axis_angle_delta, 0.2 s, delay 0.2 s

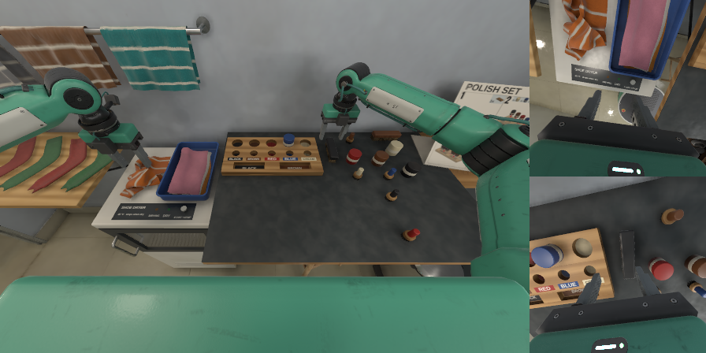R 669 -253 953, 0 0 -100, 1 -100 0, 64. L 477 380 1009, 0 0 -100, 0 -100 0, 60. Base. Head 0 52. Camera 130 1 1391, 61 0 -79, 0 -100 0

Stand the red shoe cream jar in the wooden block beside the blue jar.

right position: -1.9 -5.7 -0.8; rotation: -0.19 0.98 0.11 0.3
left position: 0.0 0.0 0.0
base: 0.0 0.0 0.0
